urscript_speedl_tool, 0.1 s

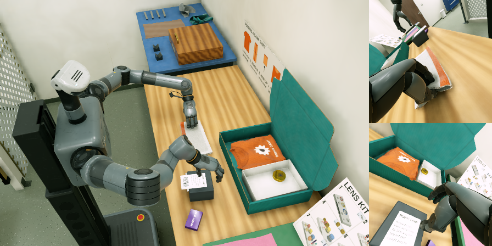R 39 1065 794, -1 100 0, 100 1 -5, 59, tips 17 9 123, 27 84 125, 6 85 125, -16 85 121. L -46 1196 1247, 2 100 -8, -21 8 97, 19, tips 17 -30 123, 25 -65 124, 6 -66 124, -14 -63 121. Base. Camera 1214, -4 69 72, 100 6 0

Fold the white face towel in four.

speedl(in_tool([0.000, 0.000, 0.000, 0.00, 0.00, 0.00]), a=5) # right
rq_move(96) # right
set_thumb([0.000, 0.000, 0.000]) # right
set_index([0.000, 0.000, 0.000]) # right
set_middle([0.000, 0.000, 0.000]) # right
set_ring([0.000, 0.000, 0.000]) # right
speedl(in_tool([0.000, 0.000, 0.000, 0.00, 0.00, 0.00]), a=5) # left
rq_move(179) # left
set_thumb([-0.004, 0.031, 0.005]) # left
set_index([0.000, -0.021, -0.001]) # left
set_middle([0.000, -0.020, 0.000]) # left
set_ring([-0.010, -0.036, 0.000]) # left
set_base([0.000, 0.000, 0.00])
